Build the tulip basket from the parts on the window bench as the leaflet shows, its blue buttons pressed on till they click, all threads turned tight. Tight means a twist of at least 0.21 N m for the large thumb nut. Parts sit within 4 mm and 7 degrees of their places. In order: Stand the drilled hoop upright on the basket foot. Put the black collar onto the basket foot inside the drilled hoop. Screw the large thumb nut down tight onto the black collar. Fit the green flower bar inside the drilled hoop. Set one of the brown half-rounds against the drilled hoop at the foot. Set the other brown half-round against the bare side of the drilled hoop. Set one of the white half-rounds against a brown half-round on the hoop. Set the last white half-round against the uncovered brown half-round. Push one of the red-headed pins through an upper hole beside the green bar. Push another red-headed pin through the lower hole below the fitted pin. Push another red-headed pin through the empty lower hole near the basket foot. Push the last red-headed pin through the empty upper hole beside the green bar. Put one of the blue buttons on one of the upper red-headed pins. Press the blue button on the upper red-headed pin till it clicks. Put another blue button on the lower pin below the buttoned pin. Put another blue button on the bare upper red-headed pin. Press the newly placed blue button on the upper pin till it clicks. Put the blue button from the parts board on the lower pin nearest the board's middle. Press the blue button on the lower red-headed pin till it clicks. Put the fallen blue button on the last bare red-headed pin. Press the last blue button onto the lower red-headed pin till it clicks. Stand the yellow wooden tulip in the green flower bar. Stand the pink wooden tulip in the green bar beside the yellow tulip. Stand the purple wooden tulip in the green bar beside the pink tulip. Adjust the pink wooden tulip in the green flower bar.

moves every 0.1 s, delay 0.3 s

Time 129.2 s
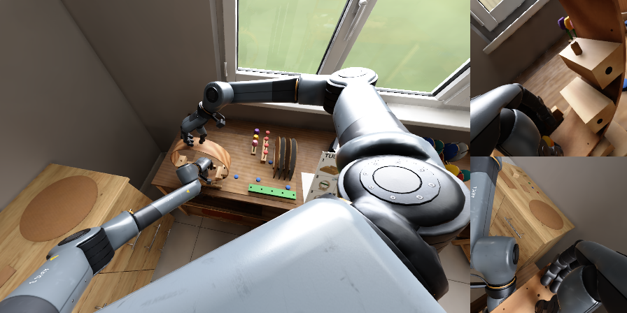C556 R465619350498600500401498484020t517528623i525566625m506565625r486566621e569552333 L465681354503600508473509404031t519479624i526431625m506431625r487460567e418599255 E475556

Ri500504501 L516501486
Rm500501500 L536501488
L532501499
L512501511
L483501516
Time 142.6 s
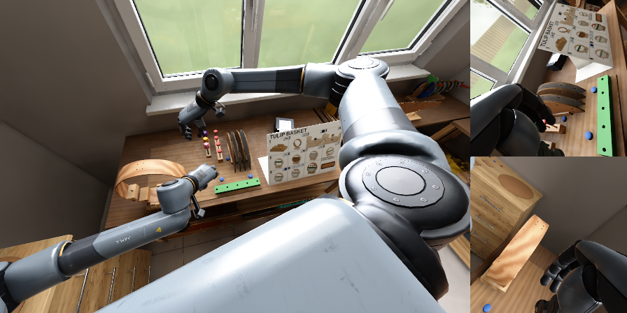C556 R465609350498600499401498484020t517528623i525565625m506565625r486566621e571547333 L476639318489595528438516423034t517479623i526428625m506428625r487460567e392586235 E475556

hold
L501500500
hold
hold
hold
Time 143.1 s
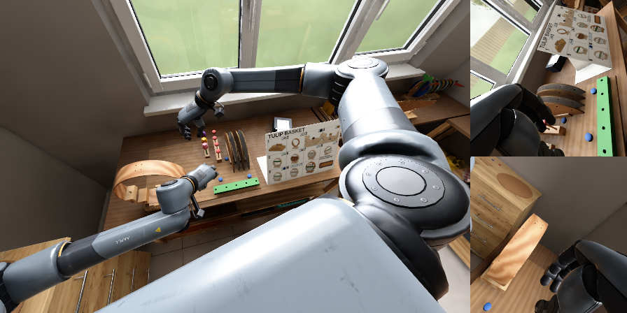C556 R465609350499600500401499484020t517528623i525565625m506565625r486566621e571547333 L476639318489595529438516423034t517479623i526428625m506428625r487460567e393586235 E475556

hold
R500502500 L500502500
R500506500e500506500 L500506500e500506500
R500513500e500513500 L500512500e500513500
R500519500e500519500 L500519500e500519500
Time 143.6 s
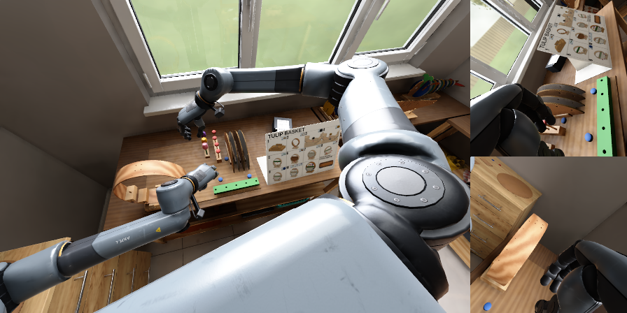C556 R465609350499600500401499484020t517528623i525565625m506565625r486566621e571547333 L476639318489595529438516423034t517479623i526428625m506428625r487460567e393586235 E475556

R500523500e500522500 L500524500e501522499
R500524500e500522500 L500525500e501522499
R500521500e500520500 L500521500e500521499
R500520499e500520500 L500519499e500520500
R500520499e500520500 L500520499e500520500
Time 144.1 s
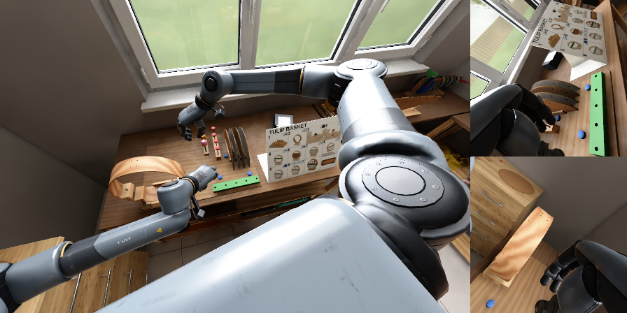C556 R465611350499600500401499484020t517528623i525565625m506565625r486566621e571548333 L476641318489595528438516423034t517479623i526428625m506428625r487460567e393587235 E475556

R500520500e500520500 L500520500e500520500
R499520500e499521500 L500521500e500520500
R499519500e500520500 L499519500e500519500
R500519500e500519500 L500518500e500519500
R501519500e500519500 L500518500e500519500
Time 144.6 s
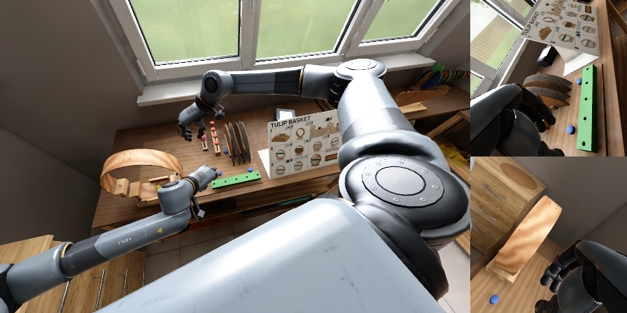C556 R465611350499600500401499484020t517528623i525565625m506565625r486566621e570548333 L476641318489595528438516423034t517479623i526428625m506428625r487460567e393587235 E475556

R500518499e500519500 L500519500e500519500
R500518499e500518500 L500518500e500519500
R500519500e500519500 L500519500e500519500
R501518500e501519500 L501518500e500519501
R501516500e501518500 L501516500e499518501
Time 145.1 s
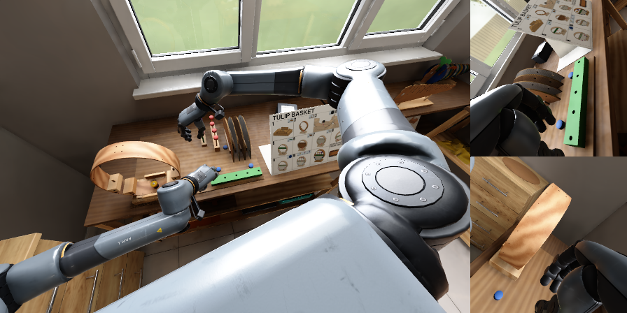C556 R465611350499600499401499484020t517528623i525565625m506565625r486566621e570548333 L476641318489595528438516423034t517479623i526428625m506428625r487460567e393587235 E475556

R500511500e500515500 L500511500e498515501
R500505500 L499506500e498508501
R500501500
hold
hold
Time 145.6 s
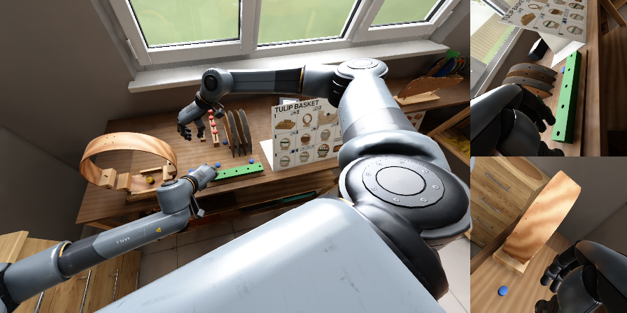C556 R465609350499600499401499484020t517528623i525565625m506565625r486566621e571547333 L476639318489595529438516423034t517479623i526428625m506428625r487460567e393586235 E475556

hold
R502499500498503502500t500498501i500503500m500502500r500502499 L493499494498496496500t500501500i500498500m500498500
R504497499495507503500t500492501i501508500m500508500r499508499 L485498486495491492500t500507500i501493500m500493500
R506493495492510504500t500487500i501513500m500513500r499511500 L475502476493486490500t500512500i501488500m500488500
R507490490491511506500t500483500i502516500m500516500r499514501 L467508467491482489500t500516500i501484500m500484500
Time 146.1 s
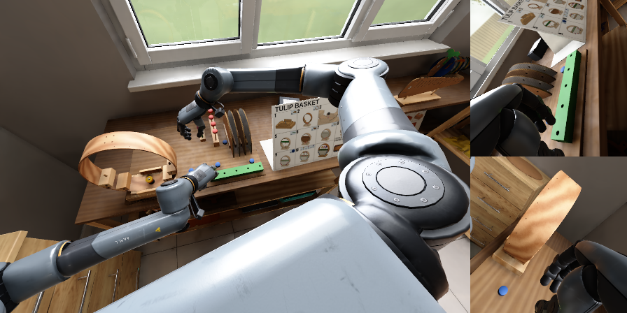C556 R465609350498600498401497485021t517528623i525565625m506566625r486566621e572547332 L475639317491596527441516421035t517479623i526428625m506428625r487460567e392586233 E475556

R509486484490513508500t500482500i502517500m500517500r499516501 L461511462489480489500t500518500i502483500m500483500
R510483479489515509500t500482500i502517500m500517500r498517500 L457511461488479490500t500517500i501485500m500484500e487476452
R511482475489516510500t500483500i501516500m500516500r498517499 L453509462488478491500t500511500e488467456
R511485472489516511500m500511500r499512499 L450507465487478491500
R510488471490516512500 L447505469487478491500i500499500
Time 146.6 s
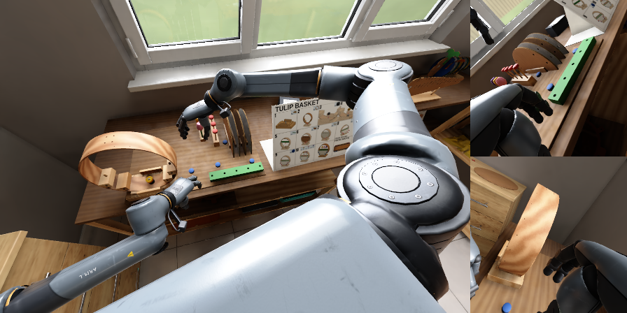C556 R469602343483597483402485510068t517505624i527589625m506589625r484588622e584546328 L457643300505600509473510404081t517502624i528404625m506405625r487460567e385579209 E475556

R510493472491515512500 L444503472487478491500
R508499475491514513500 L442500477487479491500
R506504478490514514500 L440496482488479491500
R503511483490514514500 L438492488489480490500
R502516488490514513500 L437489494490482490500
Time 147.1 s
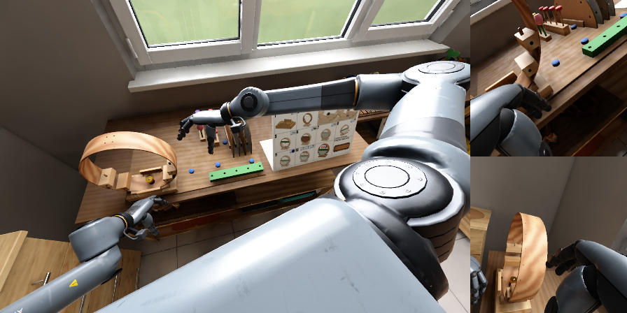C556 R473596327456586476415468542090t516493624i528600625m506600625r483600621e599543317 L428645283523597490514487402090t517507624i528400625m506400625r487460567e381554193 E475556

R499520493490514512500 L441487501492484489500
R497523497489513511500 L445485507494485489500
R495525500488512510500e501562469 L448483513497488489500
R494528504487513509500e495561466 L450482519500490488500
R491531506486513508500 L455481527505493486500
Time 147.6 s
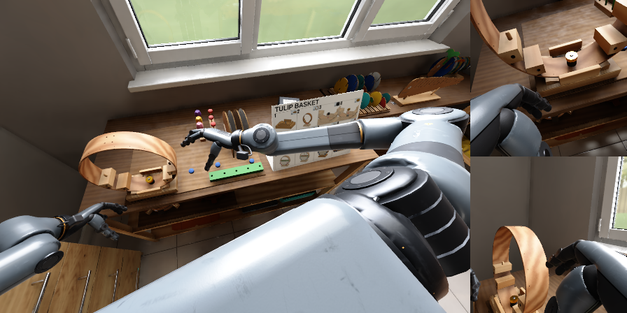C556 R472604321431568475438461568090t517493624i528600625m506600625r483600621e606565305 L397639280546587486539465415090t517507624i528400625m506400625r487460567e381535193 E475556

R487532508485512508500 L461481537511496484500
R484533510484512507500 L471485542516500485500
R482533512483511506500 L484492542520504486500
R481531511483510505500 L496499537522505489500
R479528510484509503500 L504505530522506491500
